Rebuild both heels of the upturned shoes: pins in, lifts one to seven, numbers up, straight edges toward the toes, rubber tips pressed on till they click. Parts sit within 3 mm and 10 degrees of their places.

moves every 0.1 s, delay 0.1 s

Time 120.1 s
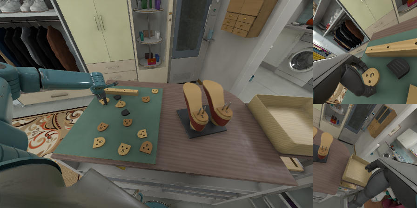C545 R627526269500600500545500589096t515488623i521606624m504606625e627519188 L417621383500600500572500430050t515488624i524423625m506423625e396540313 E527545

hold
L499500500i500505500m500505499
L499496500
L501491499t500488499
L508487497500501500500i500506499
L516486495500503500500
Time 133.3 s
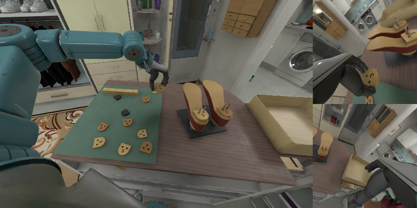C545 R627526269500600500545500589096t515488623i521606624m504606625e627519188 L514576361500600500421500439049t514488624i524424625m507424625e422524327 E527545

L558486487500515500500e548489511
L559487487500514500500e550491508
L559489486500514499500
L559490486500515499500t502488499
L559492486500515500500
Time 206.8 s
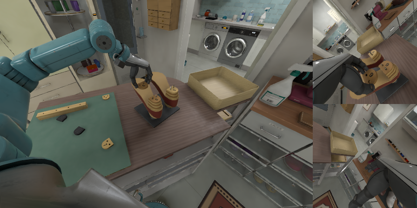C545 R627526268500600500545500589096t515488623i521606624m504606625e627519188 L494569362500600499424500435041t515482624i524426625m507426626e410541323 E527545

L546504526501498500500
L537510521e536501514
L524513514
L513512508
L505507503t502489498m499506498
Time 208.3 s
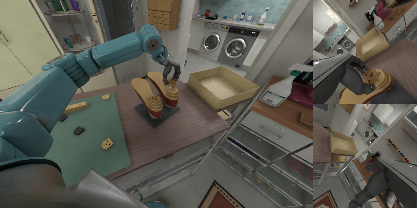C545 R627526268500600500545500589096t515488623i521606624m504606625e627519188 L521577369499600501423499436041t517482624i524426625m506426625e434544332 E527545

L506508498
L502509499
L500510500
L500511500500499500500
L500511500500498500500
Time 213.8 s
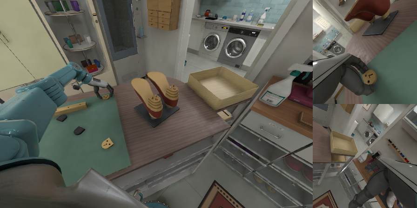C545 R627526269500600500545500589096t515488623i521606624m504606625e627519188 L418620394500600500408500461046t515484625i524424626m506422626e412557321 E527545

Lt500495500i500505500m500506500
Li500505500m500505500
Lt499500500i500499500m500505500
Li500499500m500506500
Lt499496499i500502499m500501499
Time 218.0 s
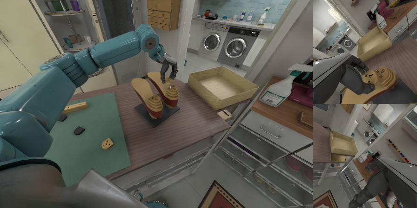C545 R627526268500600500545500589096t515488623i521606624m504606625e627519188 L517576374501600500425500434039t516482625i524428625m507428625e432543331 E527545

L514503489500503501500
L516504488500503501500
L511506491500502500500
L505508496
L501509499
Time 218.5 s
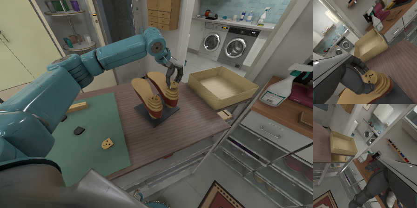C545 R627526268500600500545500589096t515488623i521606624m504606625e627519188 L522578369500600500422500437039t516482625i524428625m507428625e436545332 E527545

L500509500
L500509500500498500500
L500508500500496500500
hold
hold
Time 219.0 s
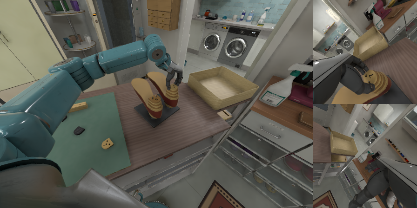C545 R627526268500600500545500589096t515488623i521606624m504606625e627519188 L523582369500600500424500435039t516482625i524428625m507428625e436546332 E527545

L500501500
hold
Lt500491498i500505499m499504499
Lt500497500i500502500m500501500
L499500499t500501500i500499500m500499500
Lt500501500m500499500
L498499499t500502500i500498500m500498500
L499494499t500503500i500498500m500498500
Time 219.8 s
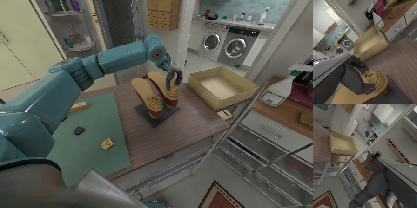C545 R627526268500600500545500589096t515488623i521606624m504606625e627519188 L522582369500600500424500435043t516483625i524426626m506425626e435546331 E527545

L498488498t500505500i500494500m500494500e497492500
L493484494500501500500t500503500i499494500m500494500e492490499
L484484488500503500500i500496500m500496500e482492497
L471487479500510500500i500499500m500499500e467496492
L461491472500517500500t499499500e456498487
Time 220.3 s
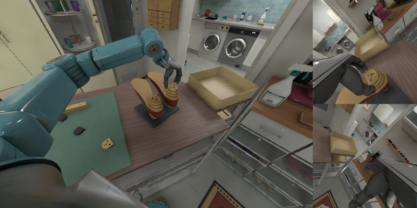C545 R627526268500600500545500589096t515488623i521606624m504606625e627519188 L517576365500600500422500437053t516487625i524419626m506419626e427543330 E527545

L454496467500522500500
L452500464499524500500
L452502463499525501500
L451503463499525501500
L451506463499526500500
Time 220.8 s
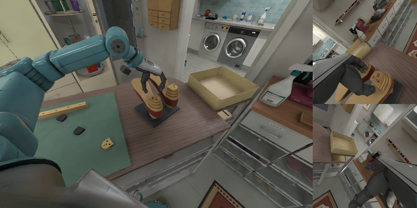C545 R627526268500600500545500589096t515488623i521606624m504606625e627519188 L493575347500600501404500473052t515486625i524419626m506419626e401543317 E527545

L451509464499526500500
L452512464499526501500
L453514465499526501500
L454519466499526500500
L455524467499525500500
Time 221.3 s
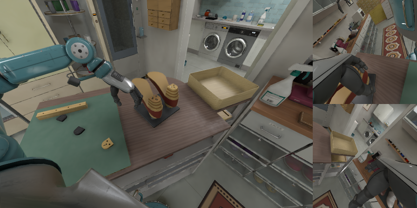C545 R627526268500600500545500589096t515488623i521606624m504606625e627519188 L468580328500600501402500519052t515486625i524419626m506419626e383538297 E527545

L458532469499525500500
L463539472500526501500
L470546478500525501500
L477549484499524501500
L486546490499518500500
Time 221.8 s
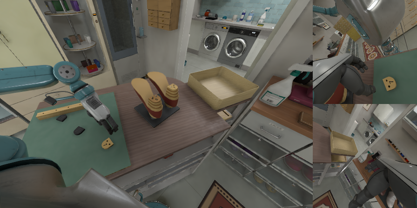C545 R627526268500600500545500589096t515488623i521606624m504606625e627519188 L448602313500600500423500564052t515486625i524419626m506419626e379535289 E527545

L493540495500512500500
L497528498501506501500
L499517499
L500507500500501500500
L500502500
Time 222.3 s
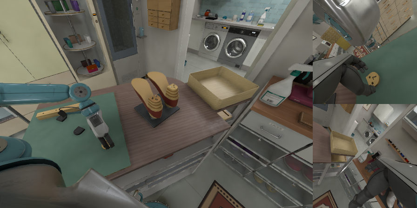C545 R627526268500600500545500589096t515488623i521606624m504606625e627519188 L446616312500600500431500572052t515486625i524419626m506419626e381539293 E527545

hold
hold
L500500500
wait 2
L500505500t500497499i500501499m500502499
L500510500t501490499i499505500m500506499
L500513500t500497500i500502500m500502500
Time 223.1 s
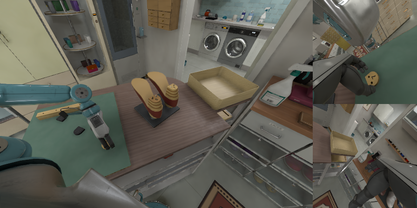C545 R627526268500600500545500589096t515488623i521606624m504606625e627519188 L446617312500600500431500573049t515484624i524420625m506420625e381540294 E527545

L500512500t500502500
L500507500
Lt500503500i500499500
Lt500503500
Lt500504500m500498500
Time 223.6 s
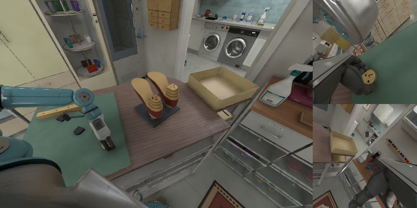C545 R627526268500600500545500589096t515488623i521606624m504606625e627519188 L446620312500600500431500573045t515483624i524423625m506423625e382540295 E527545

Lt500499500i500502500m500502500
Lt500496500i500505500m500504500
L500501501
Lm500505500
Lt500501500i500505500m500499500
Li500505500
Lt500498500i500501500m500501500
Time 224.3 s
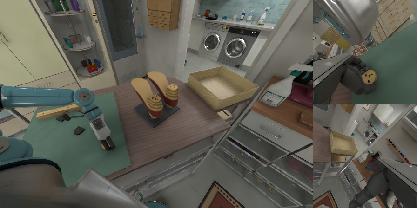C545 R627526268500600500545500589096t515488623i521606624m504606625e627519188 L446620312500600500431500573042t515483624i524426626m507425625e382541295 E527545

Lt500492499i499502499m500504499
Lt501488499i499504499m500506499
Li499505499
Li500506499
Lt500489498m500506499
L500497500
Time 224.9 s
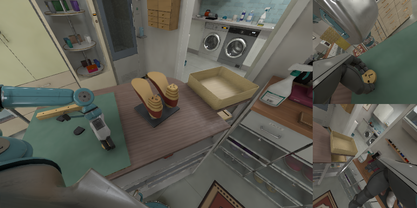C545 R627526268500600500545500589096t515488623i521606624m504606625e627519188 L446620312500600500431500573039t516481624i524427625m507426625e382540295 E527545

L501491500
L506484504500497500500
L511479510500493500500
L517475516500485500500
L521473519500477500500
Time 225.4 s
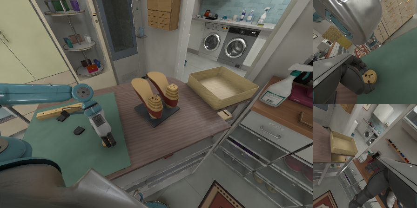C545 R627526268500600500545500589096t515488623i521606624m504606625e627519188 L450612316500600500424500564039t515480624i524427625m507426625e382539294 E527545

L524471521500471499500
L525470522500469499500
L526470523500469500500
L526471523500469500500
L526471523500468499500
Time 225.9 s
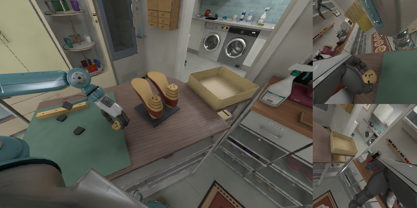C545 R627526268500600500545500589096t515488623i521606624m504606625e627519188 L462598326499600500402499521039t515480624i524427625m507426625e382538295 E527545

L526470522500468499500
L526470522500468500500
L526471523500468500500e513504522
L527473524500469499500t502489498e520503526
L527475524500470499500
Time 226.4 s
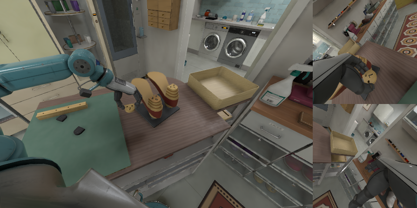C545 R627526268500600500545500589096t515488623i521606624m504606625e627519188 L476582338499600500407499464039t515480624i524427625m507426625e389541304 E527545

L525482522500474499500
L523487520500480500500
L517494515500488500500
L511501509500495500500
L505503504
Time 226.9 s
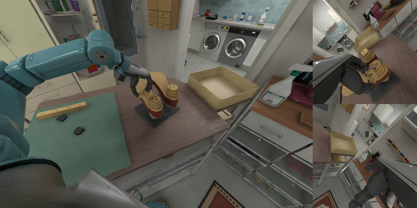C545 R627526268500600500545500589096t515488623i521606624m504606625e627519188 L488575349500600500425500433039t516480624i524427625m507427625e400543316 E527545

L501502501501500500500
hold
hold
L500500500
Lt500489498
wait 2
L506500500
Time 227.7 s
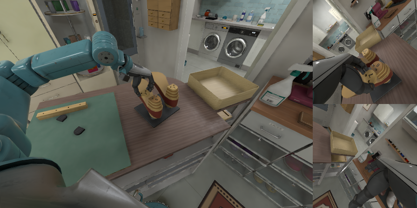C545 R627526268500600500545500589096t515488623i521606624m504606625e627519188 L488576349500600500425500433039t516480624i524427625m507427625e400543316 E527545

L514500500
L523501500500500501500
L528502499
L523505499501500501500
L514507499
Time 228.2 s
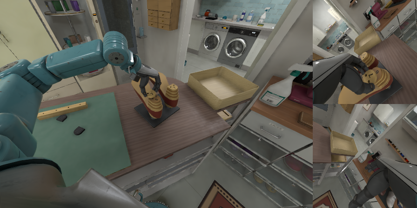C545 R627526268500600500545500589096t515488623i521606624m504606625e627519188 L499577349498600501425499434039t516480624i524427625m507427625e410545323 E527545

L505509500
L501510501e498500499
L500510501500501500500
L500509500500502500500
L500506500
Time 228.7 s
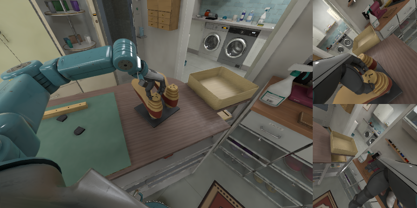C545 R627526269500600500545500589096t515488623i521606624m504606625e627519188 L500582349498600501424499435039t516480624i524427625m507427625e411546323 E527545

hold
hold
Lt499491499i499504500m499505499
L500499500t500497500i500501500m500502500
L499499500t500501500i500499500m500499500
L499499500
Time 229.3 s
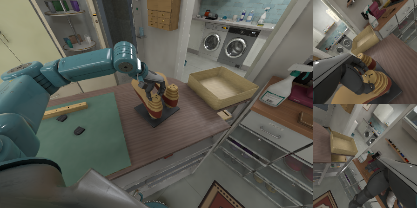C545 R627526269500600500545500589096t515488623i521606624m504606625e627519188 L500582349498600501424499435041t516482625i524426625m507426626e411546323 E527545

L500494500t500501500i500498500m500498500
L498488500t500502500i500498500m500498500
L490482500500501500500t500504500i500495500m500495500
L479480500500502500500i500496500
L463486499499505500500
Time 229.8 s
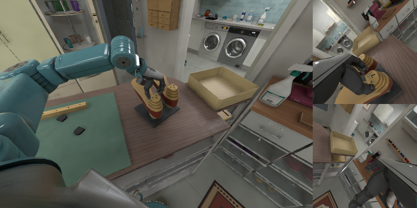C545 R627526269500600500545500589096t515488623i521606624m504606625e627519188 L496576349498600501423499436049t516485625i524421625m507421626e407543321 E527545

L449496500499508500500t499501500
L441505500499510500500
L439511500500511500500
L440516500500511500500
L440518500500511500500
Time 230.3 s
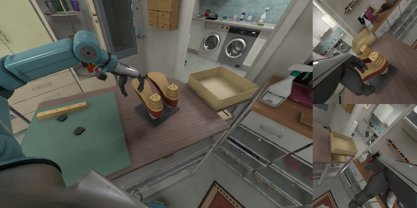C545 R627526269500600500545500589096t515488623i521606624m504606625e627519188 L466578349499600501413500450051t515486625i524420625m507420626e385539300 E527545

L440520500499512500500
L441521500499512501500e484492468
L442522500500512501500e489496474
L442522500500512500500
L441523500500512500500
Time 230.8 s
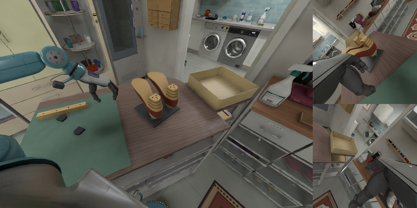C545 R627526268500600500545500589096t515488623i521606624m504606625e627519188 L438588349499600500405499467051t515486625i524420625m507420626e376534283 E527545

L441523500500512500500
L442523500500512501500
L442523500500512501500
L442523500500512501500
L442523501500512500500
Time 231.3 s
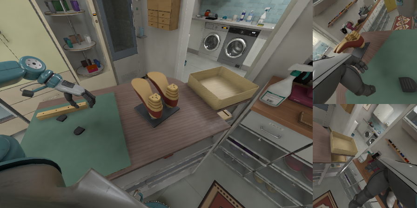C545 R627526268500600500545500589096t515488623i521606624m504606625e627519188 L407600349500600500401500488051t515486625i524420625m507420626e376535282 E527545

L442522501500512500500
L443521500500511501500
L449517500500508501500
L458512500500506501500
L471507500
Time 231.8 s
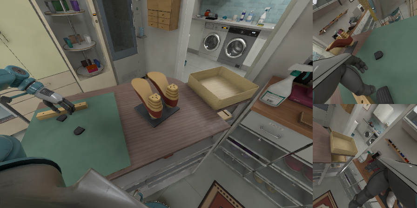C545 R627526268500600500545500589096t515488623i521606624m504606625e627519188 L376611349501600500400501507051t515486625i524420625m507420626e382542296 E527545

L482504501
hold
hold
L500500500
hold
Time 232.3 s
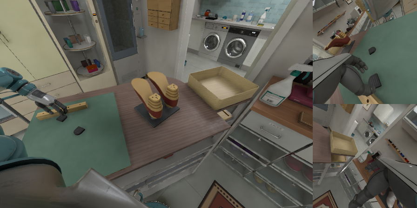C545 R627526268500600500545500589096t515488623i521606624m504606625e627519188 L371612349500600500400500508051t515486625i524420625m507420626e385545300 E527545

hold
hold
L499505500t500496500i499502500m500502500
L499511500t501489499i499505500m500506499
L500517500t500495499i500502500m500503499
L499519500t500502500m499500500
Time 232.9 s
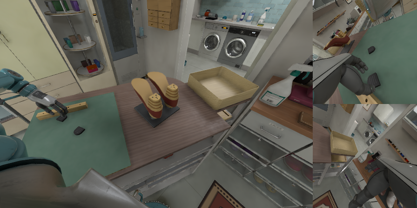C545 R627526268500600500545500589096t515488623i521606624m504606625e627519188 L371616349500600500400500508040t516479624i524424625m507424625e387547302 E527545

L499517500m500498500
L500513500i500499500
L500507500500499501500
L500503500
L500503500500500500500
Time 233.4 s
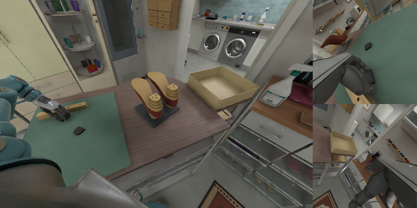C545 R627526268500600500545500589096t515488623i521606624m504606625e626519188 L371620349500600500400500507046t515483624i524423625m507422625e389551304 E527545

hold
Lt500501500
Lt500497500i500502500m500502500
Lt500495500i500505500m500504500
L500502500m500504500
Lm500504500
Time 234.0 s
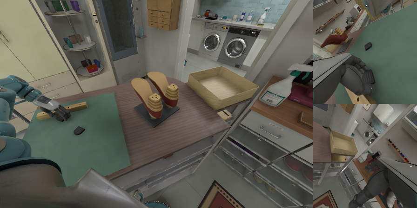C545 R627526268500600500545500589096t515488623i521606624m504606625e627519188 L371620349500600500400500507044t515483624i524423625m507425625e389551304 E527545

L499502500t500495500i500505500m500504500
Lt500495500i500505500m500499500
Lt500500499i500505500m500499500
L500502500i500506500
Li499506500
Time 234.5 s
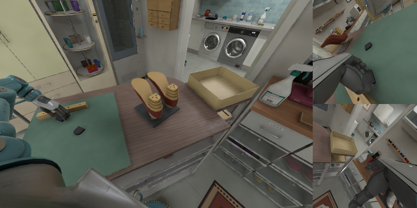C545 R627526268500600500545500589096t515488623i521606624m504606625e627519188 L371620349500600500400500507041t515482624i524427626m507426625e389551304 E527545

Li499507499
Li499508499
L498501500t500500501
L498497500t500497500i500503499m500501499
L499491501t501491499i500503499m500503499
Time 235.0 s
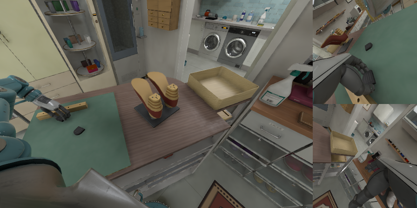C545 R627526268500600500545500589096t515488623i521606624m504606625e627519188 L371620349500600500400500507040t515484624i524431626m507426625e389551304 E527545

L500485500t501486498i499503499m500505499
L501482500t501489499i499505499
L505482500i499507499
L513483500500502500500
L527483499500507500500m500504499
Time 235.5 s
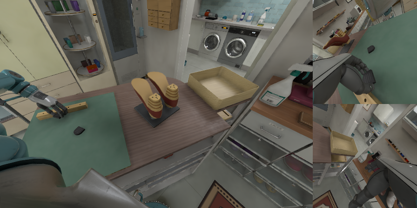C545 R627526268500600500545500589096t515488623i521606624m504606625e627519188 L374612349500600500400500508037t515480624i524430626m507428625e384543298 E527545

L541483498500514499500
L553481497500522499500
L559480497500529500500
L561479497499532500500
L561479497499533499500
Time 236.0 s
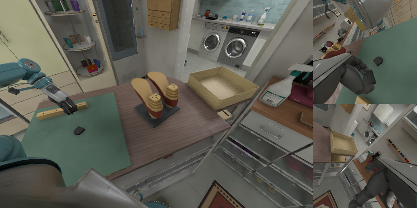C545 R627526268500600500545500589096t515488623i521606624m504606625e627519188 L400601347499600500412499548036t515481624i524430626m507428625e382539294 E527545

L561480497499533499500
L561480497500532499500
L561480497500532500500
L561480497500532500500
L561481497499532500500e534503535
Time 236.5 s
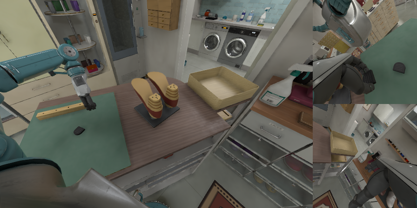C545 R627526268500600500545500589096t515488623i521606624m504606625e627519188 L433590346499600501455499589036t515481624i524430626m507428625e392542308 E527545

L561481497499532499500e541501537
L561481497499532499500e546494536
L561482497500532500500e550482533
L562482497500532500500e557471530
L562483497500532499500e561468524
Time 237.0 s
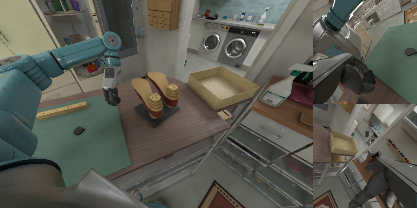C545 R627526268500600500545500589096t515488623i521606624m504606625e627519188 L465580344499600500513500599036t515481624i524430626m507428625e417536326 E527545

L562485497500532499500e566466517
L560488497500530500500e569468510
L554492497500523500500e562478504
L545497497500516499500e550488500
L531501498500508499500e533494498
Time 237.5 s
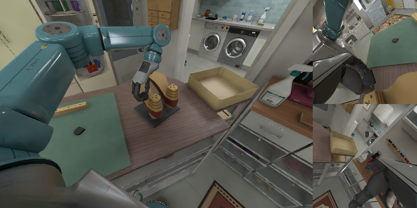C545 R627526268500600500545500589096t515488623i521606624m504606625e627519189 L492575343499600500554501584036t515481624i524430626m507428625e450523331 E527545

L519502499500503499500e521495498
L508503499
L502501500501500500500
hold
hold
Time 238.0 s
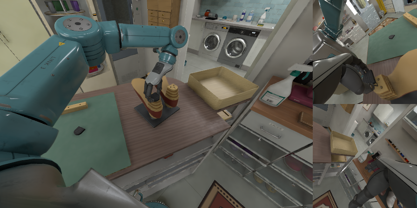C545 R627526269500600500545500589096t515488623i521606624m504606625e627519188 L500576342500600500559500581036t515481624i524430626m507428625e455522330 E527545

hold
L500501505499500500500t501489498
L501502511497501499500e508500499
L501503514496501499500e513498498
L501504514497501499500e514497498
